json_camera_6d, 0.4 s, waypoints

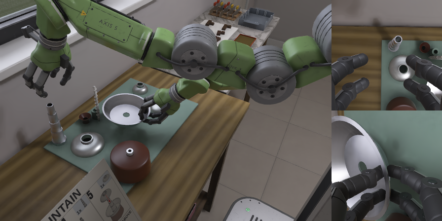R -71 18 1028, -68 45 58, 70 64 32, 0, tips 18 -7 145, 18 6 146, -18 6 145, -18 -8 146. L -318 -74 782, -36 58 74, 51 -54 67, 48, tips 18 32 147, 18 -32 147, -18 -32 147, -18 32 147. Base. Camera 765, 5 -76 -64
{"right": {"position": [-0.071, 0.018, 1.028], "rotation": [0.229, -0.622, 0.749, 0.700, 0.640, 0.317], "gripper": 0.000, "thumb": [0.018, -0.007, 0.145], "index": [0.018, 0.006, 0.146], "middle": [-0.018, 0.006, 0.145], "ring": [-0.018, -0.008, 0.146]}, "left": {"position": [-0.318, -0.074, 0.782], "rotation": [-0.782, -0.614, 0.102, 0.510, -0.539, 0.670], "gripper": 0.048, "thumb": [0.018, 0.032, 0.147], "index": [0.018, -0.032, 0.147], "middle": [-0.018, -0.032, 0.147], "ring": [-0.018, 0.032, 0.147]}, "base": [0.000, 0.000, 0.000]}

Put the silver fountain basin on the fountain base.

{"right": {"position": [-0.044, 0.050, 0.901], "rotation": [-0.110, -0.650, 0.752, 0.759, 0.434, 0.486], "gripper": 0.000, "thumb": [0.018, 0.021, 0.126], "index": [0.018, -0.035, 0.112], "middle": [-0.018, -0.035, 0.112], "ring": [-0.018, 0.035, 0.113]}, "left": {"position": [-0.318, -0.074, 0.781], "rotation": [-0.782, -0.614, 0.101, 0.510, -0.539, 0.670], "gripper": 0.048, "thumb": [0.018, 0.032, 0.147], "index": [0.018, -0.033, 0.147], "middle": [-0.018, -0.033, 0.147], "ring": [-0.018, 0.033, 0.147]}, "base": [0.000, 0.000, 0.000]}
